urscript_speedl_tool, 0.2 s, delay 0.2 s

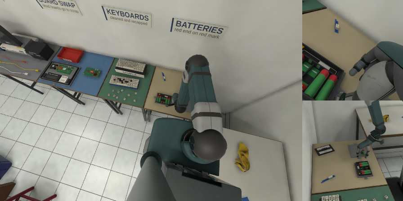R 191 983 405, -15 98 14, 25 -10 96, 25, tips 15 19 124, 15 75 126, 6 43 74. Camera 1040, 0 93 37, 100 0 0

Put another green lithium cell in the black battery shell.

speedl(in_tool([-0.154, 0.002, -0.002, -0.06, -0.32, -0.02]), a=5)
rq_move(189)
set_thumb([0.000, 0.000, 0.000])
set_index([0.000, 0.000, 0.000])
set_middle([0.000, 0.000, 0.000])
